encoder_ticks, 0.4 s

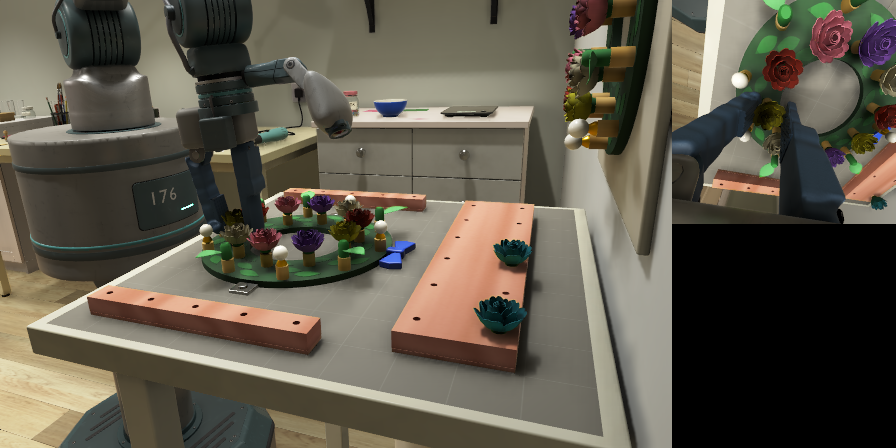R joints 21 38 112 6 26 48, 525 -173 835, 9 2 -100, 96 27 9, 29. Torso joints 165. Camera 942 -617 1024, -52 80 -31, 84 53 -5
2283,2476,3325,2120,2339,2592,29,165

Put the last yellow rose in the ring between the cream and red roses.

2284,2477,3324,2121,2341,2590,29,164
